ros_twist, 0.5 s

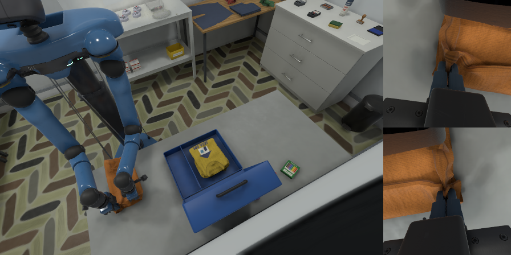R 573 -61 816, 7 9 -99, 99 7 7, 6. L 563 54 816, 8 -8 -99, -99 -7 -8, 7. Base. Camera 915 331 1823, -53 15 -83, 38 92 -8

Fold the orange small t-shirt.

right_twist: {linear: {x: -0.095, y: -0.010, z: 0.091}, angular: {x: 0.08, y: -0.28, z: 0.02}}
right_gripper: {position: 0.000}
left_twist: {linear: {x: -0.094, y: -0.003, z: 0.091}, angular: {x: -0.03, y: -0.29, z: 0.00}}
left_gripper: {position: 0.007}
cmd_vel: {linear: {x: 0.000, y: 0.000}, angular: {z: 0.000}}
